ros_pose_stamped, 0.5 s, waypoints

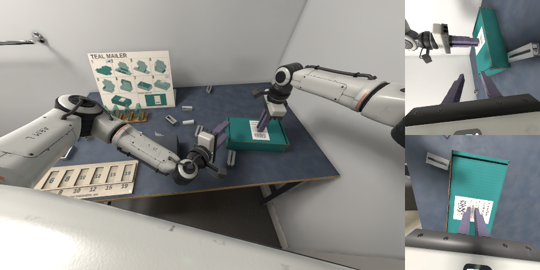R 604 -162 84, 2 0 -100, 99 14 2, 12. L 511 -3 137, 89 -38 -24, -28 -4 -96, 50. Base. Head 12 52. Camera 144 16 560, 60 13 -79, 21 -98 0
right_pose: {position: {x: 0.6036, y: -0.1623, z: 0.0838}, orientation: {x: 0.654, y: 0.756, z: 0.006, w: 0.005}}
right_gripper: {position: 0.0117}
left_pose: {position: {x: 0.5112, y: -0.0030, z: 0.1366}, orientation: {x: -0.482, y: 0.623, z: -0.536, w: 0.303}}
left_gripper: {position: 0.0502}
base: {forward: 0.0000, left: 0.0000, turn_left: 0.000}
head: {pan: 0.209, tilt: 0.909}

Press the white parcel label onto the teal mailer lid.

right_pose: {position: {x: 0.5673, y: -0.1673, z: 0.0796}, orientation: {x: 0.654, y: 0.756, z: -0.004, w: -0.003}}
left_pose: {position: {x: 0.5112, y: -0.0035, z: 0.1369}, orientation: {x: -0.483, y: 0.622, z: -0.536, w: 0.305}}
head: {pan: 0.207, tilt: 0.907}
